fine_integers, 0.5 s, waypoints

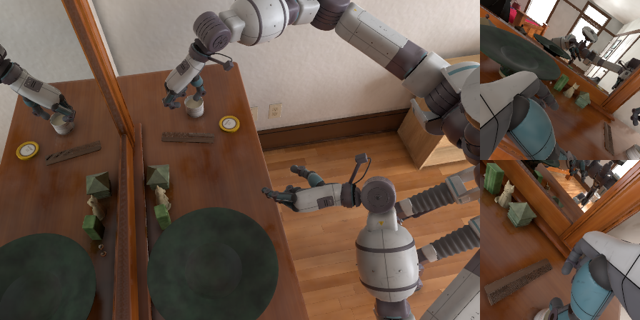R 912 -367 109, -1 -11 -99, 95 30 -4, 27, tips 23 24 141, 25 89 136, 8 54 92. L 687 -26 110, 45 -79 -42, -87 -50 0, 59, tips 21 -4 153, 21 -112 155, 9 -54 92. Camera 900 470 983, -11 -55 -83, -98 19 0
91227,-36683,10932,18209,24850,-1493,2689,2297,2433,14143,2468,8891,13624,842,5433,9178,68746,-2600,10988,19675,-11396,12518,5894,2094,-352,15278,2146,-11186,15504,864,-5386,9248

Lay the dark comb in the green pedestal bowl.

92336,-33715,10230,10684,29497,170,3034,2397,2333,13543,2432,9374,13648,919,5429,9284,68761,-2578,10986,19670,-11398,12516,5865,2093,-353,15278,2081,-11156,15499,866,-5424,9206
